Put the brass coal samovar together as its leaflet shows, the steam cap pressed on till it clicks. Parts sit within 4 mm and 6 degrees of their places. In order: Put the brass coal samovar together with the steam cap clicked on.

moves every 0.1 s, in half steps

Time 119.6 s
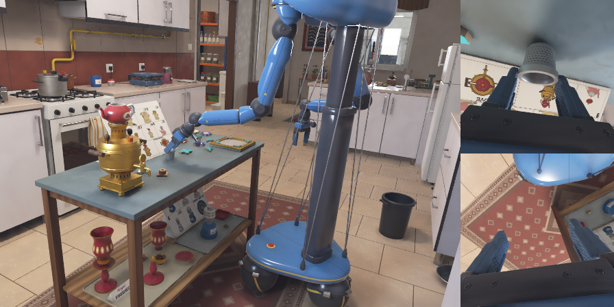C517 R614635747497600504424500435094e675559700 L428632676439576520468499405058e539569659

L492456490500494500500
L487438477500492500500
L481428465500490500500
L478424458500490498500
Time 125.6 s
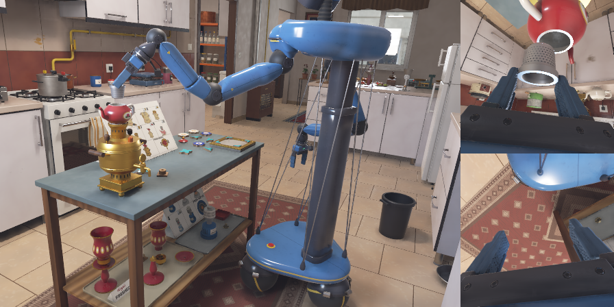C517 R614670747497600504424500435094e676594700 L395541578437575481529500404058e483550620

L503520460501476496500
L500516482
L498508498498496500500
hold
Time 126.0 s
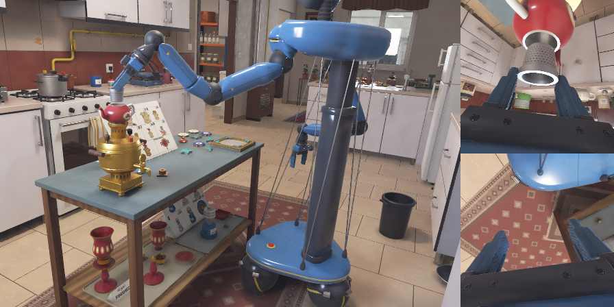C517 R614670747497600504424500435094e676594700 L395543574440576476537499407058e483550619

hold
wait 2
L498502502
L498500502
hold
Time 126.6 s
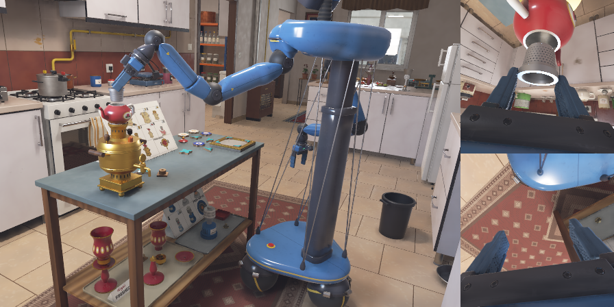C517 R614670747497600504424500435094e676594700 L395543574440576476537499407058e483550619

hold
hold
L500518502
L502534502
L500542502
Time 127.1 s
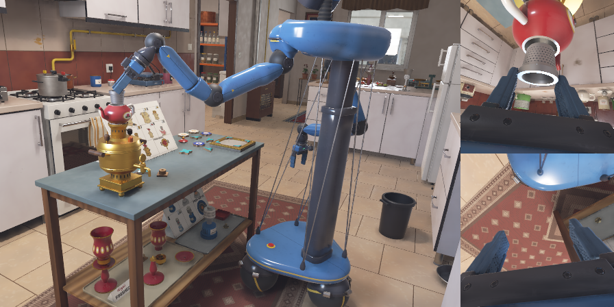C517 R614670747497600504424500435094e676594700 L396546574440576476537499407058e484553620

L498540502
L498538502
L498534502
L498526502
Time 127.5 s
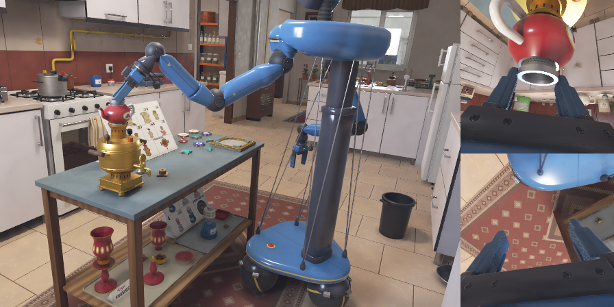C517 R614670747497600504424500435094e676594700 L396554574440576476537499407058e486557621

L500516502
hold
L498506502500500498500
hold
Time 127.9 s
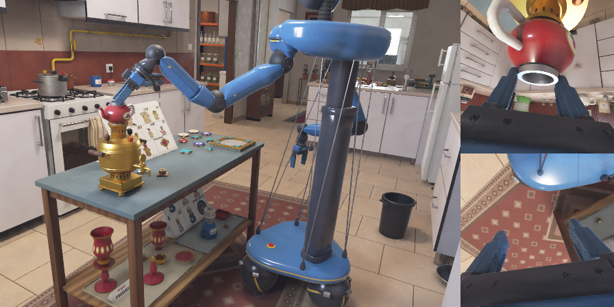C517 R614670747497600504424500435094e676594700 L396555574440576476537499407058e486558621

hold
L498506502500500498516
hold
hold
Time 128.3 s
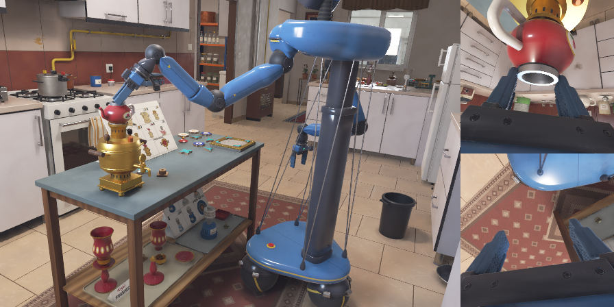C517 R614670747497600504424500435094e676594700 L396555574440577476537500407058e486558621

hold
hold
hold
L497498503
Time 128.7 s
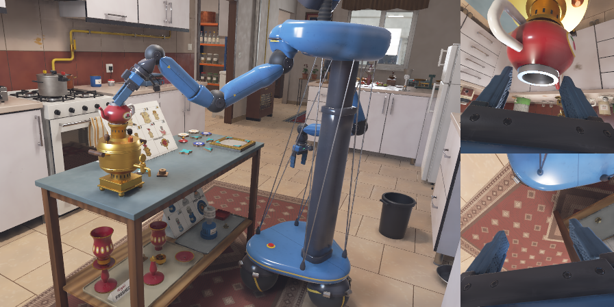C517 R614670747497600504424500435094e676594700 L396556574441577476537499407074e486558621

L503482505
L510466510500500502500
L515466536499506504500
L516474567499512504500
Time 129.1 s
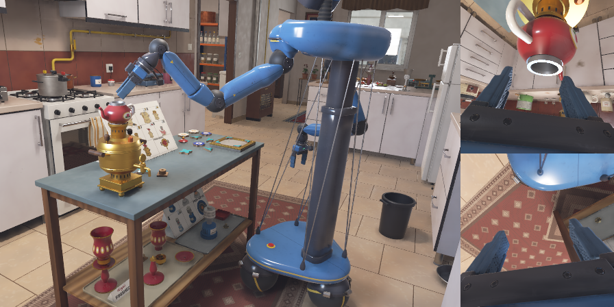C517 R614670747497600504424500435094e676594700 L398550578439576477535500406074e486558622

L517488590497514503500
L518498604497514503500
L519504609500512502500
L519506609500510500500
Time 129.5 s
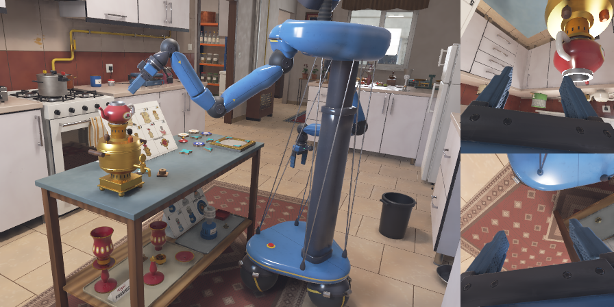C517 R614670747497600504424500435094e676594700 L403548602434573483524499403074e488566631

R500504502 L519510609500510500500
L519514609502510500500
L519518609502508500500
L518520606500508500500
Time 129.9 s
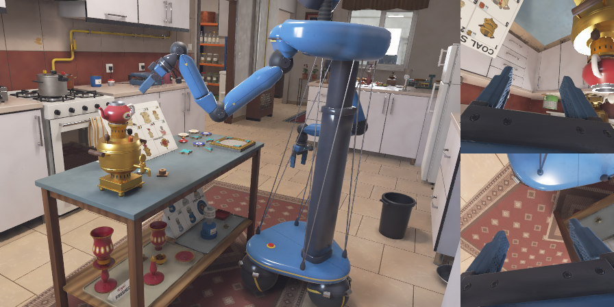C517 R614670747497600504424500435094e676594700 L408550626433573488518500402074e490574643

L518524606500508500500
L518530604500508498500
L517540602500506498500
L516548598502506500500
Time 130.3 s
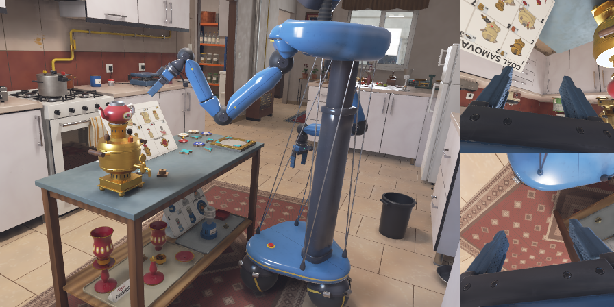C517 R614670747497600504424500435094e676594700 L413557648432573491513499401074e495580656

L514556593502506500500
L513562589500506498500
L514566587500506498500
L516568585500506498500
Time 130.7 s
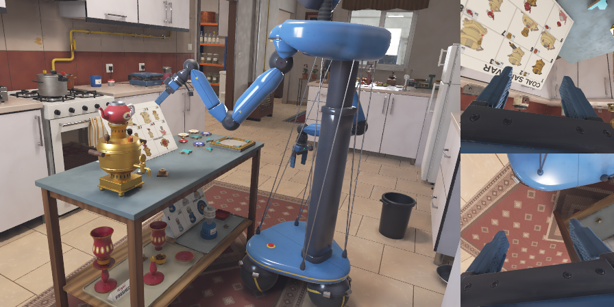C517 R614670747497600504424500435094e676594700 L416568666432573494509500400074e505588665

L516566585500506498500
L516566587500508500500
L517564590500510500500
L517562592500510498500
